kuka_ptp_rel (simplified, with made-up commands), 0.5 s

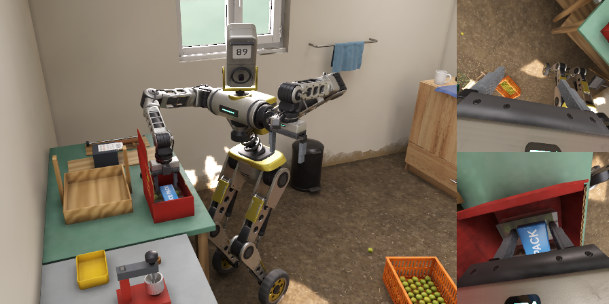R joints 101 8 -110 79 -76 74 1, 472 3 51, 1 0 -100, -91 41 0, 64. L joints 13 129 -6 92 129 -97 -3, 311 482 310, 0 0 -100, 0 -100 0, 110. Torso joints 353. Base. Camera 1307 1242 909, -62 -65 -43, -72 70 -1

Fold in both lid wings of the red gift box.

R: PTP_REL {A1 4.48, A2 0.79, A3 3.39, A4 -0.12, A5 3.39, A6 5.23, A7 -1.92}
R: GRIP(64.2)
L: PTP_REL {A1 4.95, A2 -3.00, A3 -2.94, A4 1.26, A5 -0.42, A6 0.96, A7 -1.00}
L: GRIP(106.0)
